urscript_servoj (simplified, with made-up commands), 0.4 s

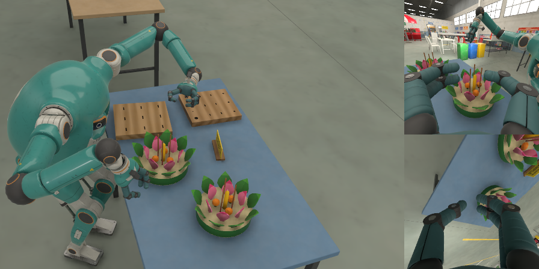R joints 35 97 27 101 111 -97 -46, 462 -402 1011, 27 30 -91, 22 90 37, 17, tips 0 -18 146, 12 16 146, -12 17 146. L joints 104 93 -88 113 22 51 153, 462 112 1001, -2 -100 2, -100 2 1, 40, tips 0 29 129, 12 -28 131, -12 -28 131. Torso joints 352. Base. Camera 783 -1255 2024, -12 75 -65, 97 22 8
right: servoj([0.6032, 1.6890, 0.4733, 1.7609, 1.9379, -1.6941, -0.8105])
right: rq_move(220)
right: set_thumb([0.000, -0.018, 0.146])
right: set_index([0.012, 0.016, 0.146])
right: set_middle([-0.012, 0.017, 0.146])
left: servoj([1.8133, 1.6206, -1.5318, 1.9777, 0.3813, 0.8850, 2.6746])
left: rq_move(175)
left: set_thumb([0.000, 0.029, 0.129])
left: set_index([0.012, -0.028, 0.131])
left: set_middle([-0.012, -0.028, 0.131])
set_torso([0.352])
set_base([0.000, 0.000, 0.0000])

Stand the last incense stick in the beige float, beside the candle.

halt
